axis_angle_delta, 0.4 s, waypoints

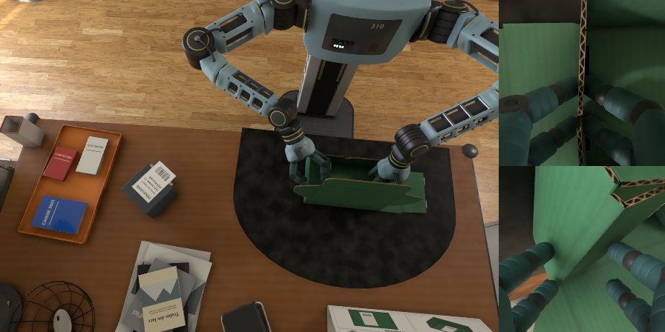R 527 -84 84, 59 52 -61, -34 85 40, 42, tips 19 -29 131, 19 29 131, -19 29 132, -19 -29 131. L 510 138 29, 28 0 -96, 0 -100 0, 0, tips 19 5 130, 19 -7 130, -19 -8 126, -19 6 127. Base. Camera 835 -219 980, -34 -6 -94, -13 99 -2

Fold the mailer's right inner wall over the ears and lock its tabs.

right position: 0.5 0.6 -0.6; rotation: -0.65 -0.46 -0.60 26.2; gripper: 4.2; thumb: 0.0 0.1 -0.1; index: 0.0 -0.1 0.0; middle: 0.0 0.0 0.0; ring: 0.0 0.0 0.0
left position: 0.0 0.1 -0.2; rotation: 0.08 1.00 -0.02 0.3; thumb: -0.1 -2.3 -1.4; index: 0.0 3.7 -3.0; middle: 0.0 1.4 -0.7; ring: 0.0 -1.4 -0.8
base: 0.0 0.0 0.0
